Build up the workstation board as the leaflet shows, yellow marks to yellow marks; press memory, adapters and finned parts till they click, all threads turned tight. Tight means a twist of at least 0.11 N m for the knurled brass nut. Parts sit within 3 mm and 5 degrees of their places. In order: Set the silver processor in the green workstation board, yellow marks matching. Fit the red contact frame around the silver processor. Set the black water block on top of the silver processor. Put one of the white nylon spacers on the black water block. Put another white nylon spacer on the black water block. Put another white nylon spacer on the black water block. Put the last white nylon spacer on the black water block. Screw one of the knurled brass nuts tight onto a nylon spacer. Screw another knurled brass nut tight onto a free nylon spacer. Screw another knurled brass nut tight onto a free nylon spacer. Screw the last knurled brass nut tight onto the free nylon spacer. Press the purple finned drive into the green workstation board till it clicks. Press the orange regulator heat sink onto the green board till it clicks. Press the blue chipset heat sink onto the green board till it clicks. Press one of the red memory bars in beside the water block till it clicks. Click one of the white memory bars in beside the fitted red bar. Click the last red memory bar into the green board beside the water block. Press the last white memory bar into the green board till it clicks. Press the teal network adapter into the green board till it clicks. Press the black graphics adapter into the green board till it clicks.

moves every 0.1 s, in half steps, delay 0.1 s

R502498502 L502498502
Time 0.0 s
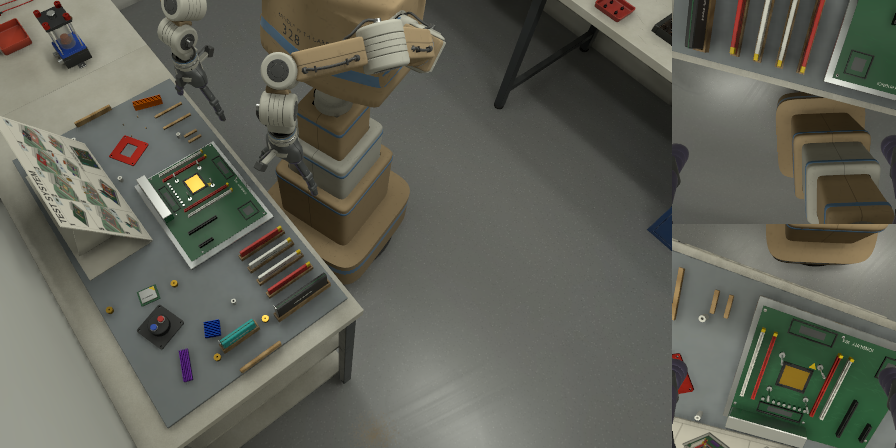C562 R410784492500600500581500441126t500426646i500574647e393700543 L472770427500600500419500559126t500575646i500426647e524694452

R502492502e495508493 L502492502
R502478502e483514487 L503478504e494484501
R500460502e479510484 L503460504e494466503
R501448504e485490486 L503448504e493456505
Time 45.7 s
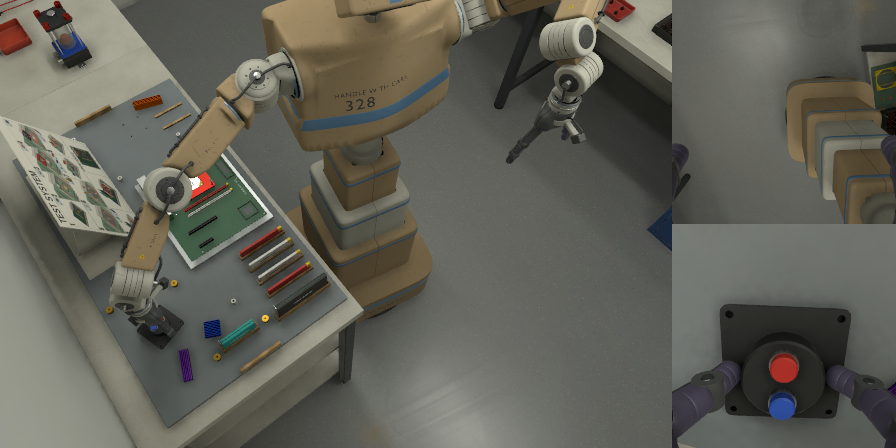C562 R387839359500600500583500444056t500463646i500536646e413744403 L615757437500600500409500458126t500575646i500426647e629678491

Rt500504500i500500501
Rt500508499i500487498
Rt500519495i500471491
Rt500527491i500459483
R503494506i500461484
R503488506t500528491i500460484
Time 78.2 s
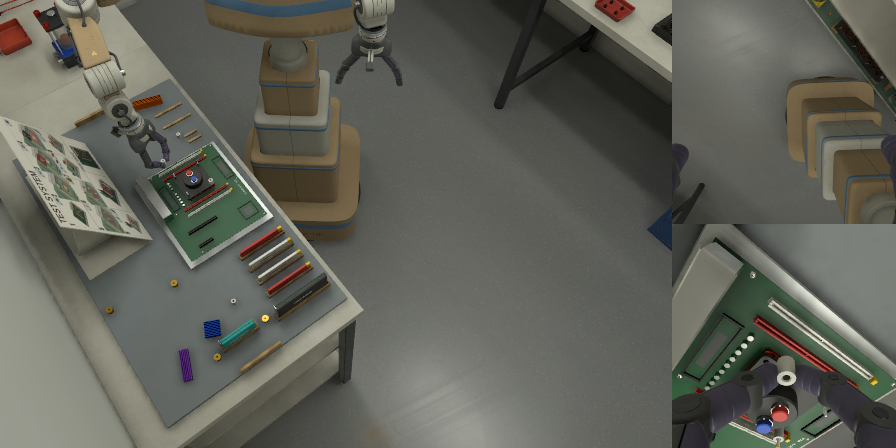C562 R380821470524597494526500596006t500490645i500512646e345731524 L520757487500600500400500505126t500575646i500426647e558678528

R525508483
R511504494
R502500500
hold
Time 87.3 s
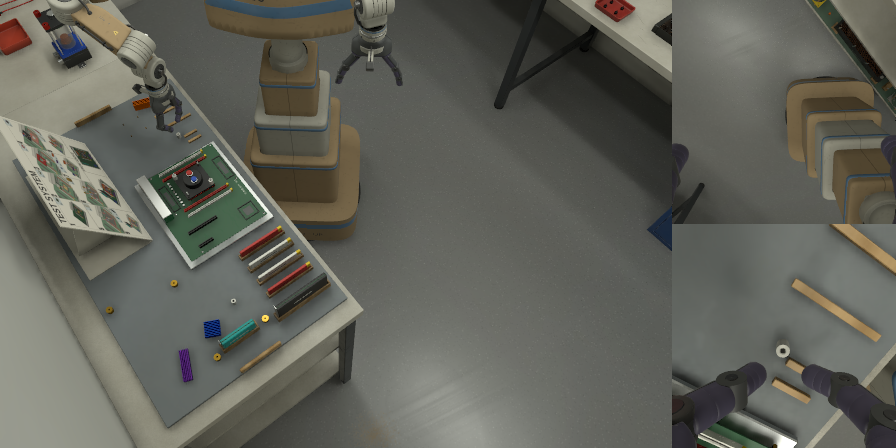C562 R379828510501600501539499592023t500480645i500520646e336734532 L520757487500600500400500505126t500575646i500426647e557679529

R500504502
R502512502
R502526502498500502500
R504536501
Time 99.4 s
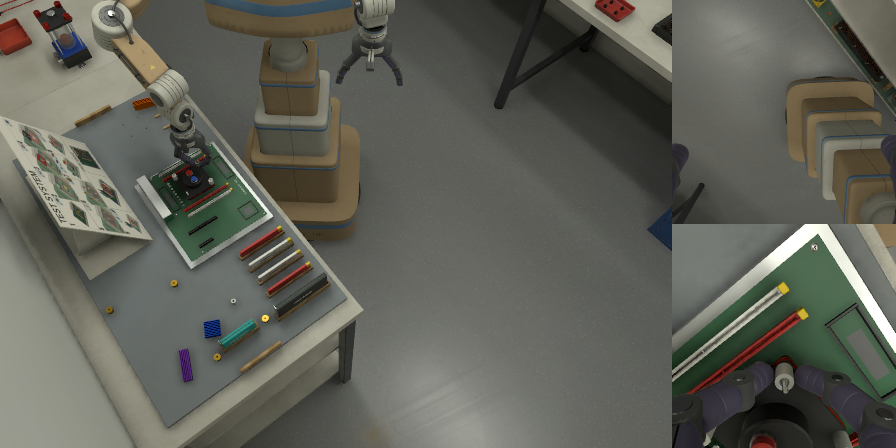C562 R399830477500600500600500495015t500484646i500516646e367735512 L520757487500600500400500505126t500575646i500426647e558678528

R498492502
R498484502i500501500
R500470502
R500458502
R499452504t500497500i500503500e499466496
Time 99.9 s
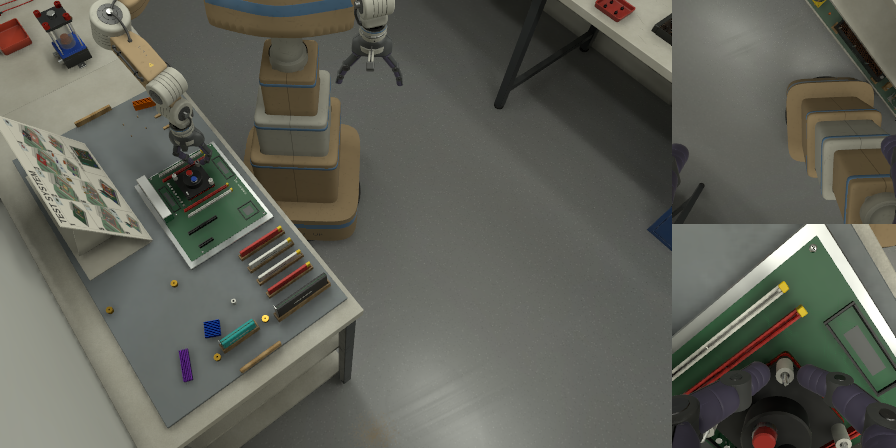C562 R399828477500600500600500495018t500482646i500517646e366734512 L520757487500600500400500505126t500575646i500426647e558678528

R500458502
R500470502
hold
hold
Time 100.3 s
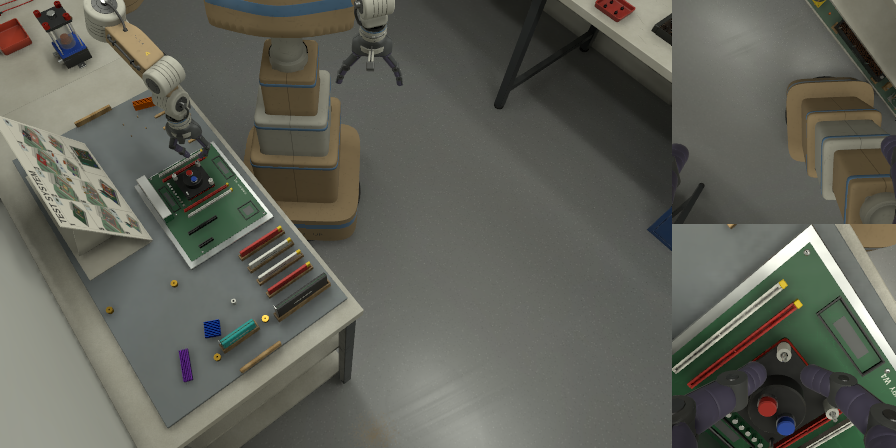C562 R399820477500600500600500495023t500480646i500519646e365728512 L521757487500600500400500505126t500575646i500426647e558678528

hold
B501501500
B503504498
B506508496
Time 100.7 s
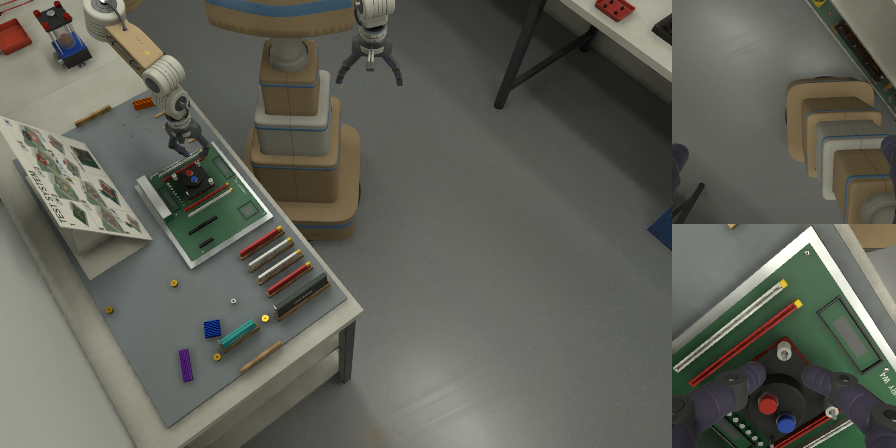C562 R399819477500600500600500495024t500479646i500520646e365728512 L521757487500600500400500505126t500575646i500426647e558678528

B510514493
R502496502 B514520490
B518524487
B522529485
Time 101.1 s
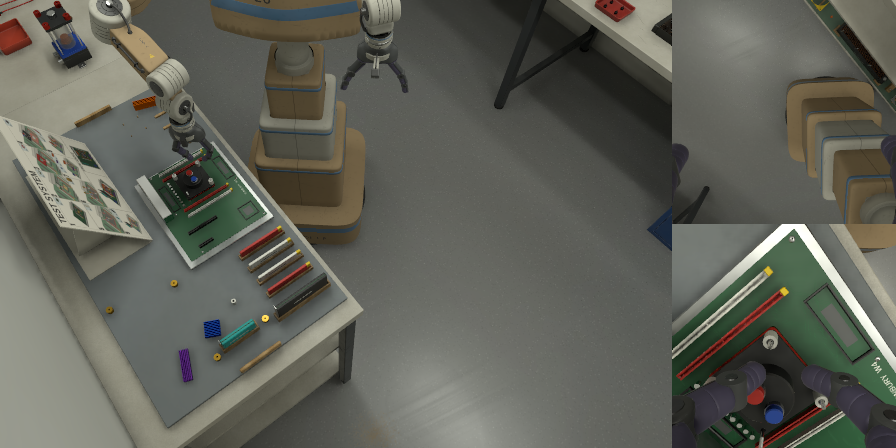C562 R403819474501600500600499492024t500479646i500520646e369728510 L524757481500600500400500507126t500575646i500426647e562678522

B525533484
B528538481
B532542478
B535546476
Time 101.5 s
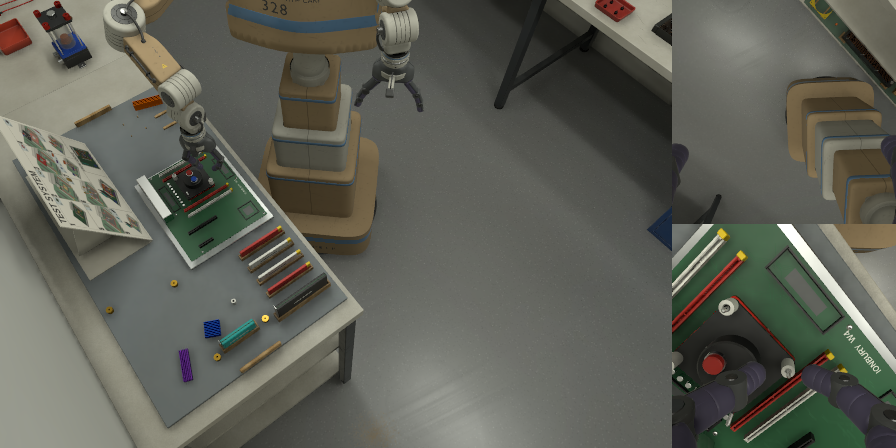C562 R411819465501600500599499487024t500479646i500520646e378728503 L533757466500600500401500513126t500575646i500426647e572678506

B537549475
B539552474
B541554473
B544557471
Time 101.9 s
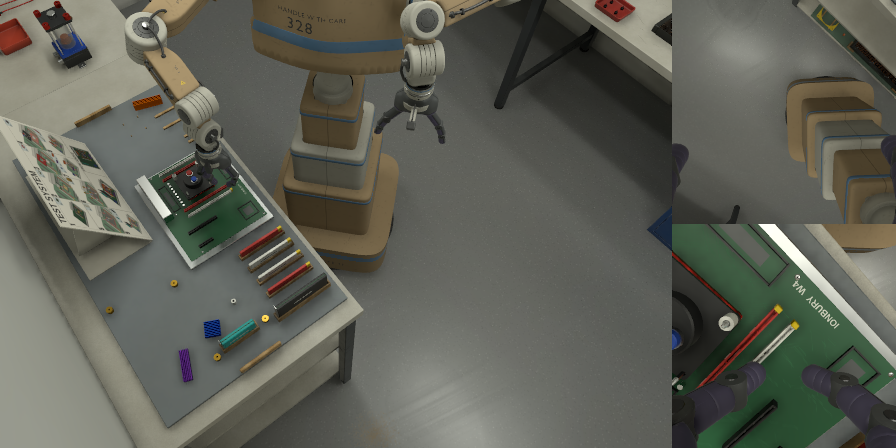C562 R423819452500600500598500480024t500479646i500520646e392728493 L544757443500600500402500520126t500575646i500426647e585678482

B545558471
B546560470
B547561469
B546559469
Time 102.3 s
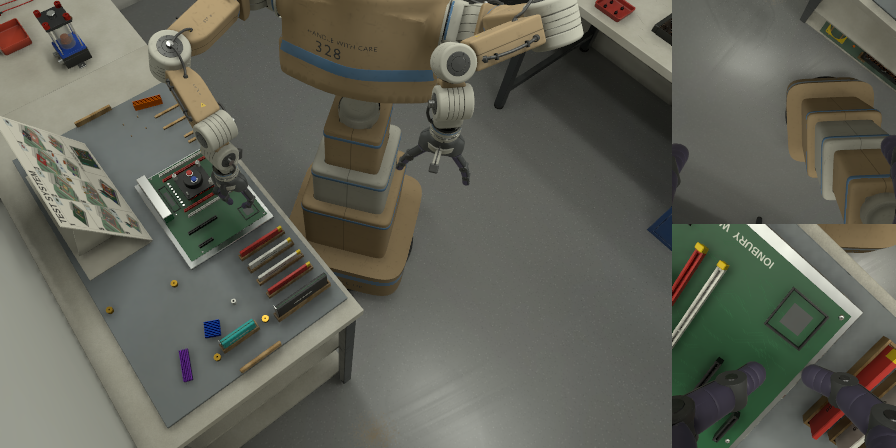C562 R435819435500600500596500471024t500479646i500520646e408728479 L555757416500600500404500528126t500575646i500426647e599678451

B547561469
B544559470
B544557471
B544557471
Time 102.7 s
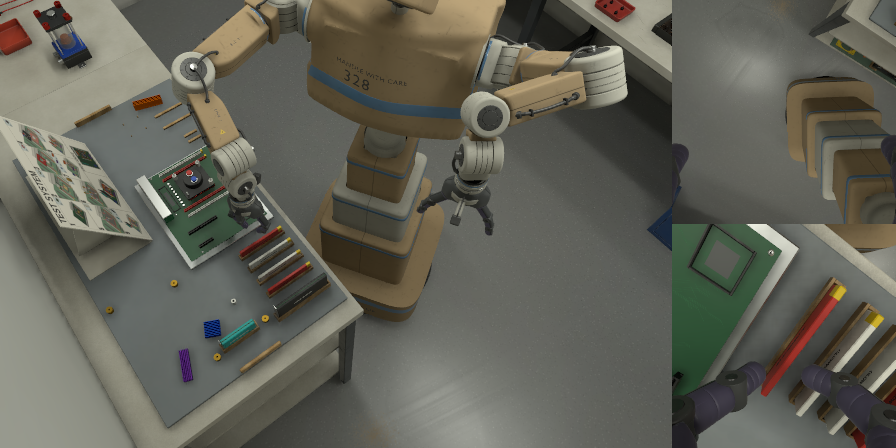C562 R446819417500600500593500463024t500479646i500520646e423728463 L564757387500600500407500537126t500575646i500426647e611678418

B542555472
B540552473
B537548475
B535546477
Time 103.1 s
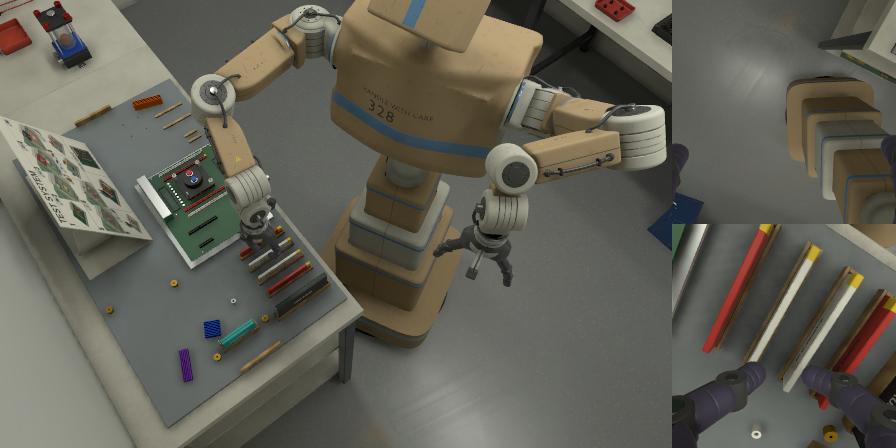C562 R454819400500600500589500455024t500479646i500520646e435728447 L569757360500600500410500544126t500575646i500426647e619678387

B532543478
B530540480
B526535482
B522530485
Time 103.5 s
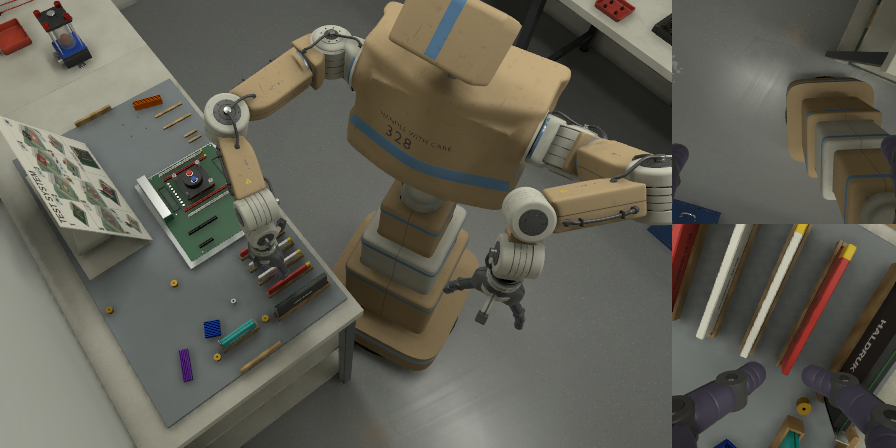C562 R459819386500600500587500450024t500479646i500520646e444727434 L572757340500600500413500550126t500575646i500426647e623678362

R499498506 B519526487
B516521490
B512516492
B508510495
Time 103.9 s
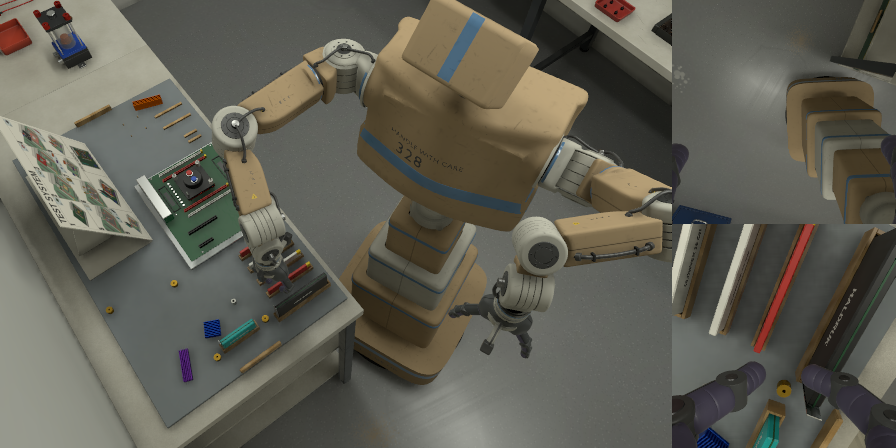C562 R462819378500600500585500447024t500479646i500520646e448728426 L573757328500600500415500553126t500575646i500426647e625678347

B504505497
hold
hold
hold
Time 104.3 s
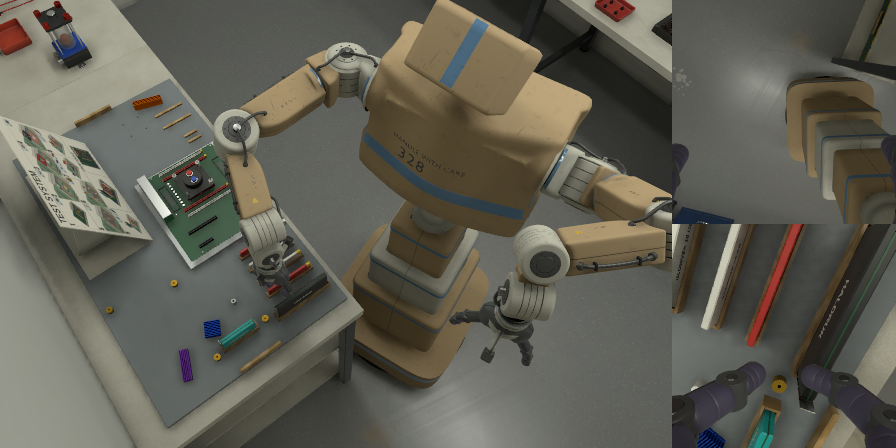C562 R462819377500600500584500446024t500479646i500520646e449728424 L573757326500600500416500554126t500575646i500426647e625678343

hold
R490500500500498500500
R476502500500496500500
R451506501500492500500
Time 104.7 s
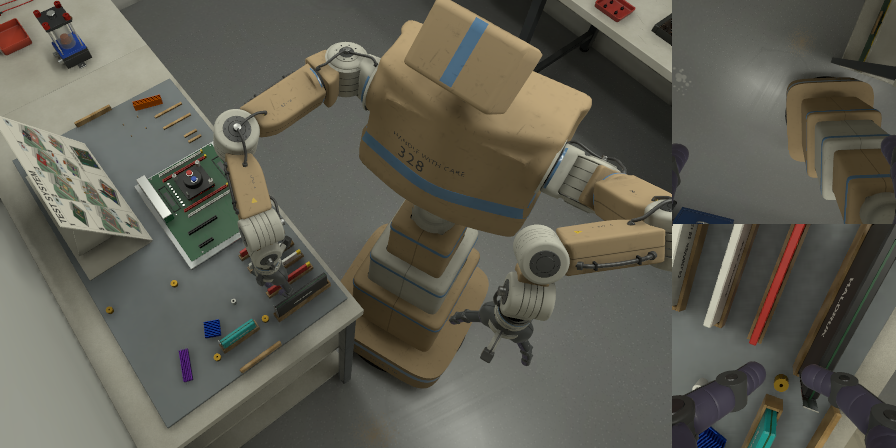C562 R461820377501600500585500447024t500479646i500520646e450728424 L573757326500600500416500554126t500575646i500426647e625678343

R429512499500488500500
R410516499498486500500
R402518498498484502500
R414520498498486502500
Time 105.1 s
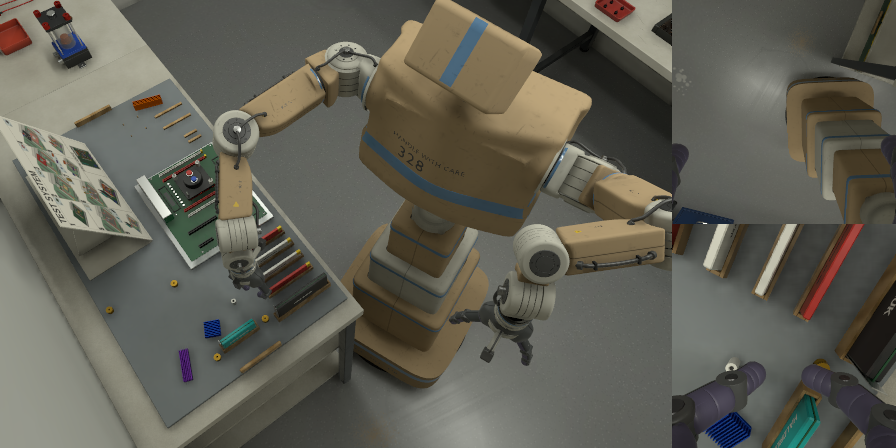C562 R445823376501600500589499454024t500479646i500520646e449729425 L573757326500600500416500554126t500575646i500426647e625678343

R436520498498490502500
R463516499498494502500
R482512501498496502500
R496506503
